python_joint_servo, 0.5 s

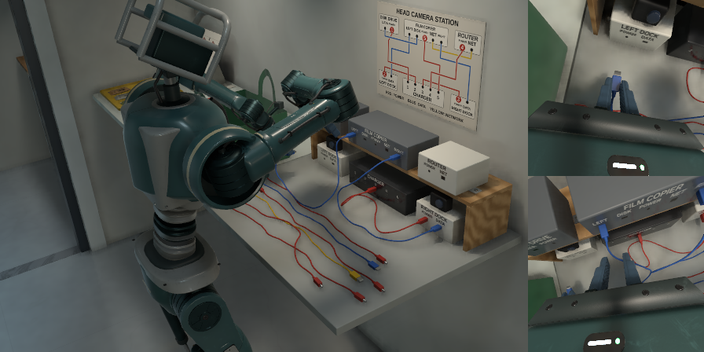R joints 104 -1 -102 83 -109 79 -87, 531 78 227, 56 -5 -83, -9 -100 -1, 25. L joints 101 62 -123 122 -136 55 -101, 483 269 108, 57 1 -82, 1 -100 0, 15. Torso joints 482. Base. Camera -390 -1240 933, 40 79 -46, 86 -49 -9
right.servo_j([1.814, -0.023, -1.782, 1.447, -1.904, 1.384, -1.517])
right.gripper.move(0.025)
left.servo_j([1.764, 1.089, -2.154, 2.130, -2.376, 0.959, -1.761])
left.gripper.move(0.015)
torso.move(0.482)
base.move(0.000, 0.000, 0.000)

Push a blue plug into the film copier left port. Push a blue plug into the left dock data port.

right.servo_j([1.853, 0.112, -1.797, 1.873, -1.821, 1.680, -0.885])
right.gripper.move(0.020)
left.servo_j([1.764, 1.088, -2.154, 2.130, -2.375, 0.960, -1.761])
left.gripper.move(0.000)
